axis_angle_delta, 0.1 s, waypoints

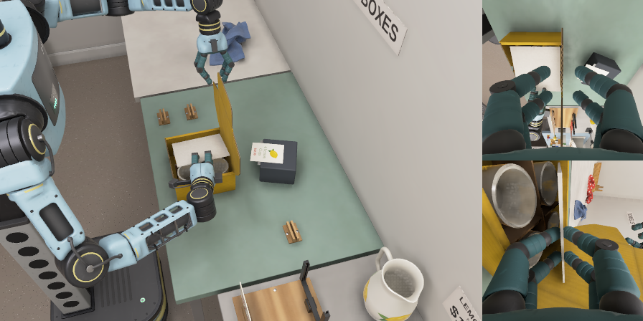R 448 -55 129, 19 92 -35, 0 35 94, 0, tips 18 -8 131, 19 7 132, -19 8 131, -19 -8 131. L 533 127 276, 0 -26 -97, 100 0 0, 28, tips 19 22 131, 19 -22 131, -19 -22 131, -19 22 131. Base. Camera 349 -856 1107, 16 61 -78, 97 -26 0

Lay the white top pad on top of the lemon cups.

right position: 0.0 0.0 0.1; rotation: 0.61 0.65 0.45 0.4; gripper: 1.2; thumb: 0.0 -0.7 0.0; index: 0.0 0.8 -0.1; middle: 0.0 0.7 0.0; ring: 0.0 -0.7 0.0
left position: 0.0 0.0 0.0; rotation: -0.56 -0.22 0.80 0.1; gripper: 2.9; index: 0.0 0.0 0.0; middle: 0.0 0.0 0.0; ring: 0.0 -0.1 0.0
base: 0.0 0.0 0.0
